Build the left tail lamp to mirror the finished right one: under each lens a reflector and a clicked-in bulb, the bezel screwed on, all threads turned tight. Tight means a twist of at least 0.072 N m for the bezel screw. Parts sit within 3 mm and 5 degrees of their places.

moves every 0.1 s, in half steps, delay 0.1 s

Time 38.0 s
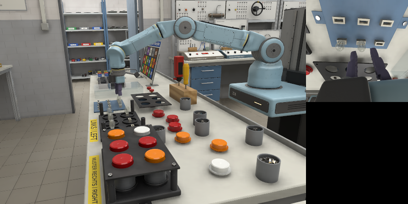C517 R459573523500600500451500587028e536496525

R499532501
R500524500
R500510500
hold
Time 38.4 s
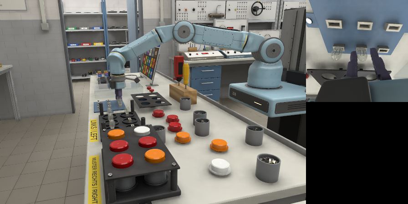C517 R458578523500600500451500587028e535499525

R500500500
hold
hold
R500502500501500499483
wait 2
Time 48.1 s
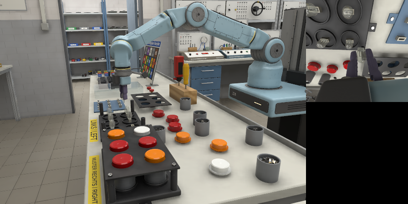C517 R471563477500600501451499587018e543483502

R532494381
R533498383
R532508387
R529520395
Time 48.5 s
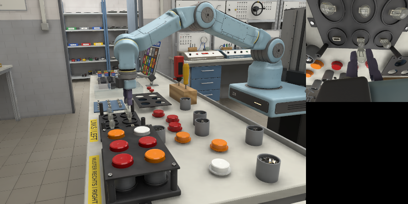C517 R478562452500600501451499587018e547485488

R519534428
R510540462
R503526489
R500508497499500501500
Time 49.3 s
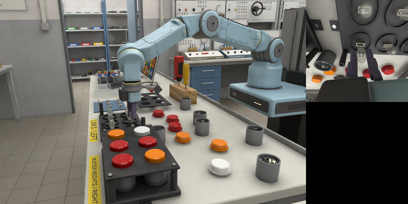C517 R482570439500600500451500587018e548493478

R501520501
R500522500
R500518500
R500516500
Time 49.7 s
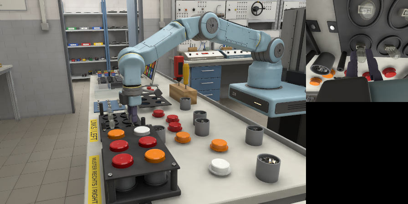C517 R482574439500600500451500587018e548495477

R500518500
R500520500
R500522500
hold
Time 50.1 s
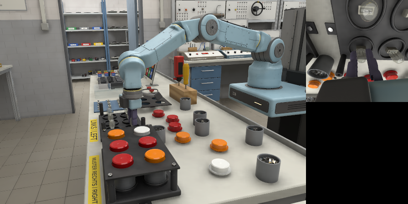C517 R482576439499600500451500587018e548496477

hold
R500512500
R500502500
hold
R500500500
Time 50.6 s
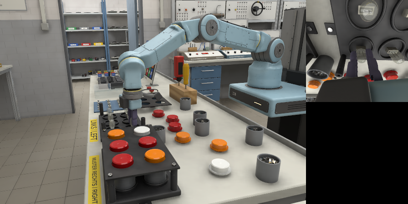C517 R482576439500600500451500587018e548496477

hold
hold
R500500500500500500510
R501500499500500500509
hold
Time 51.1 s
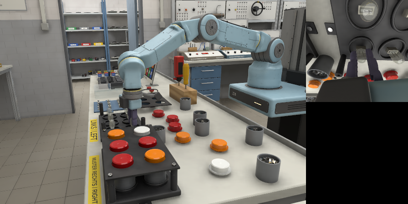C517 R482576439500600500451500587021e548496478

R500500500
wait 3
R501500499500500500530
R501494499
R501472499
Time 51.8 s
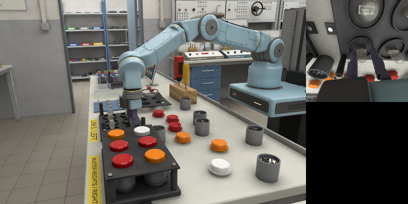C517 R482576439500600500451500587028e548496477

R501450499
R511440489
R521448476499498501500
R540466458494490508500
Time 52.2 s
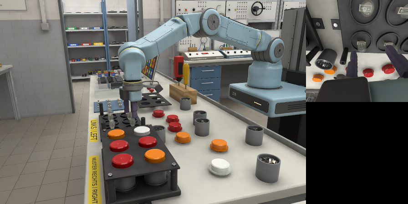C517 R484566437500600500451500587058e551488477

R555484442489480514500
R568496427486476517500
R572504423486478517500
R563506432489480517500
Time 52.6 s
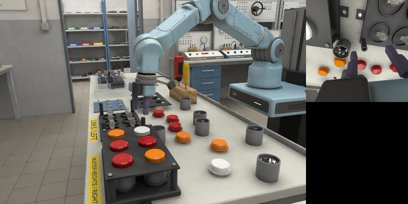C517 R494563426491599492441501581058e557477475

R545508452490482516500
R530516468494490508500
R523524477
R514518486
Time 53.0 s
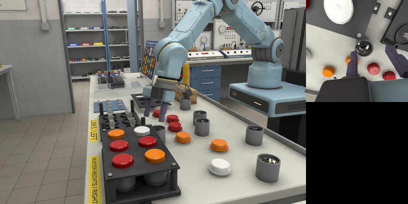C517 R506565414483597483431500573058e563472470

hold
hold
hold
R500508503
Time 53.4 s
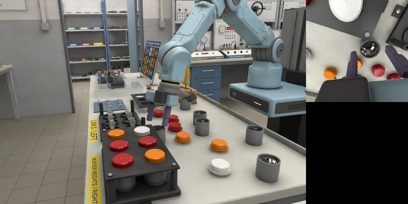C517 R507567413483597484431500573058e564473469

R500516508
R501536507
R500548503
R500538500
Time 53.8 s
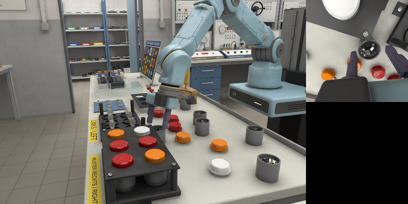C517 R507571414483597484431500573058e563474469

R500516500
R500502500
hold
hold
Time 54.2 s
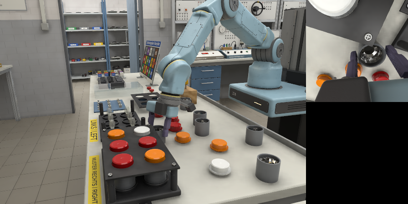C517 R507576414483597484432500573058e562477468

R500500500
R500500500500500500485
R499500501
hold
hold
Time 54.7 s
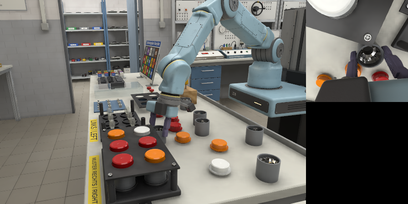C517 R507576414483597484432500573049e561477468

hold
R500496500500500500492
R499486501
R497456506
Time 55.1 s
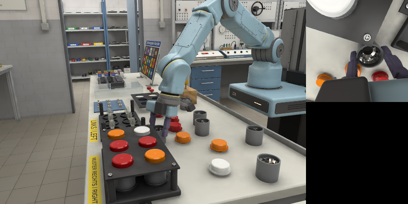C517 R507576414483597484431500573049e561477468

R493424516
R480412542499500501500
R464422569497500500500
R444448586496500499500
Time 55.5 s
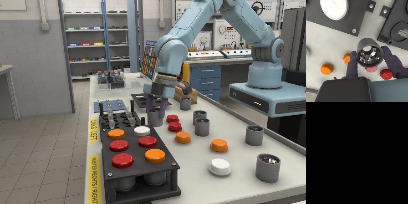C517 R504560420482597483432500573049e563468474

R430472586494500497500
R412484559
R398486525496500499500
R408494498
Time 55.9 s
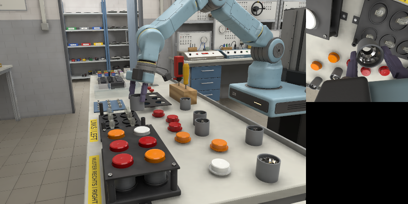C517 R484553435484596479432504573049e553471488

R427504491497500500500
R438508486497500500500
R446518486497500500500
R465534490
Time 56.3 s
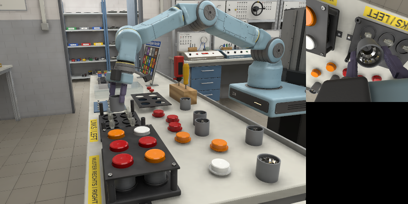C517 R471554433485596477432506573049e548484486

R482536493
R493520496
R499506499
hold
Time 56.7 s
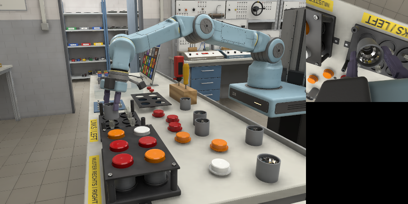C517 R467560432484596477432506573049e545496483

R500500500
R500506500
R499524501
R499540501
R499544501
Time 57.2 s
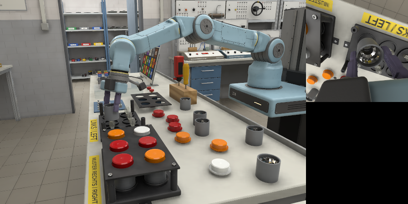C517 R467563432484596477432506573049e544499483

R499536501
R499524501
R501512501
R503506500
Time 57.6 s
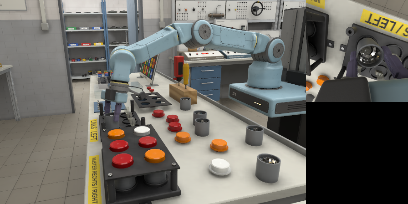C517 R467569432484596477432506573049e543501483

R504506499
R501508496
R501508493
R503508492501500499500
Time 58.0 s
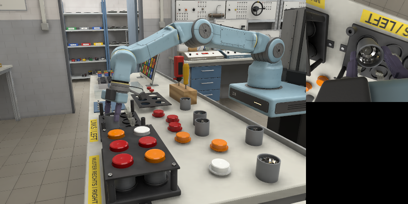C517 R467569432484596477432506573049e544501483

R504504493
R501498493500500500500
R499500493501500501500
R500500494504498501500
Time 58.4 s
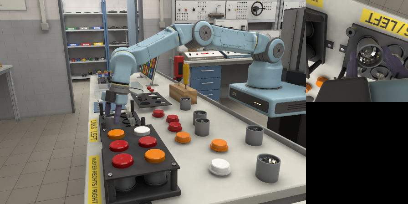C517 R467571432484597480432504574049e544503481

R500500497
R501500499
hold
R500500497500500500500
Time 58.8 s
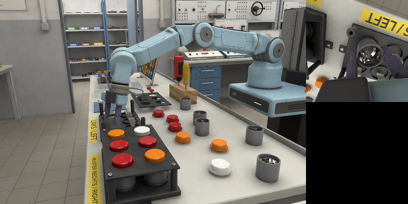C517 R467571432483597481432502573049e544503481

hold
hold
R501506499501500501500
R501512499504500501500
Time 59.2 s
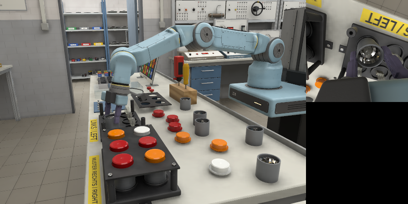C517 R467571432483597482432502573049e544504481

R500510497
hold
hold
R500502500500500500510
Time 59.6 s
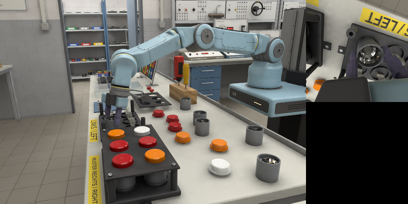C517 R467573432483597484432500573049e545505479

R500502500500500500508
hold
hold
hold
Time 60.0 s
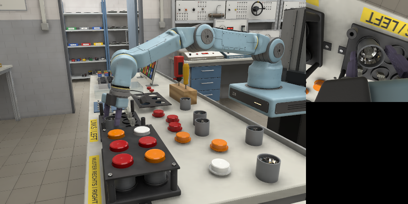C517 R467573431483597484432500573057e545505479

hold
R501498499
R503494497
R503476497
R504456499
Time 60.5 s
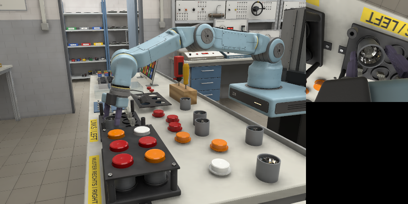C517 R467572431483597484432500573057e545503479

R523446500
R547448499
R568464497
R582486495501500499500
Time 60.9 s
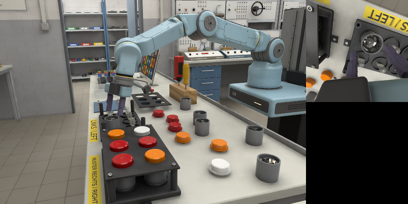C517 R472562431482597484432500573057e548490481

R591500495501500496500
R603506496501500496500
R616512495503500497500
R622516495
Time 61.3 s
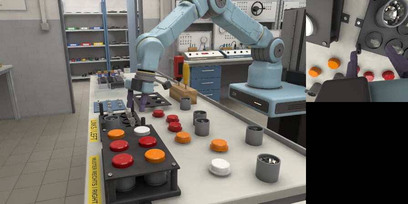C517 R495561430484597485432500573057e560468480

R622516492503500497500
R620516494
R622516492503498497500
R623516494504500496500
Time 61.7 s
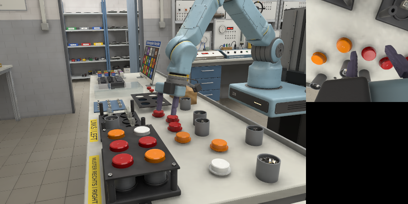C517 R518564429485598486432500573057e569459477

R612514493
R588510495
R558506496
R530504499501498499500
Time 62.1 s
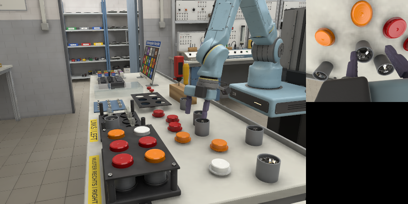C517 R543567428486598488432500573057e582452471

hold
hold
hold
R500508503
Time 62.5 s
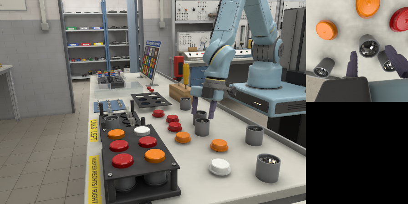C517 R546568427487598488431500573057e583452470

R500518506
R500532506
R500542503
R500534500
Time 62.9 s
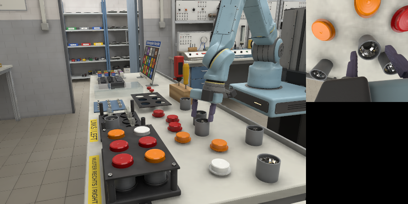C517 R546572428487598488431500573057e581454469

R501518499
R500504500
hold
hold
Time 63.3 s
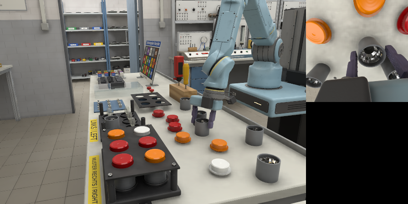C517 R546576428487598488431500573057e580457467

hold
R500500500500500500486
R499500501
hold
hold
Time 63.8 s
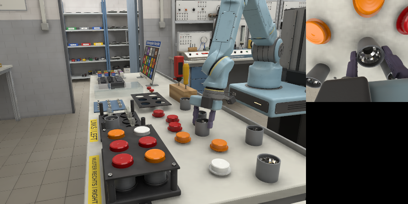C517 R546576428487598488431500573050e580457467

hold
R500500500500500500491
hold
hold
